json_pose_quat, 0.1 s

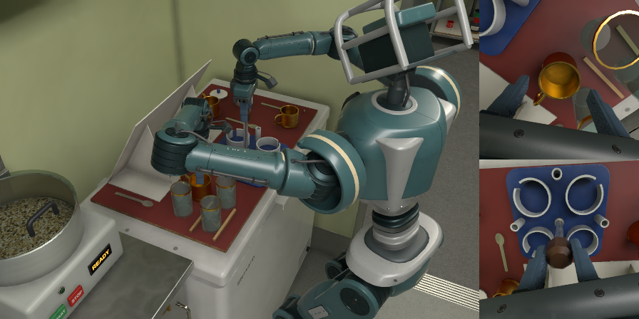R 485 19 186, 0 0 -100, -51 86 0, 32. L 453 238 109, 0 1 -100, -77 64 1, 80. Base. Camera -396 878 1007, 56 -53 -63, -69 -72 -1
{"right": {"position": [0.485, 0.019, 0.186], "rotation": [0.002, 0.266, -0.964, 0.001], "gripper": 0.032}, "left": {"position": [0.453, 0.238, 0.109], "rotation": [0.000, -0.427, 0.904, 0.005], "gripper": 0.080}, "base": [0.000, 0.000, 0.000]}

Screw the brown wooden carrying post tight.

{"right": {"position": [0.486, 0.022, 0.186], "rotation": [0.003, 0.026, -1.000, 0.001], "gripper": 0.027}, "left": {"position": [0.453, 0.238, 0.108]}}
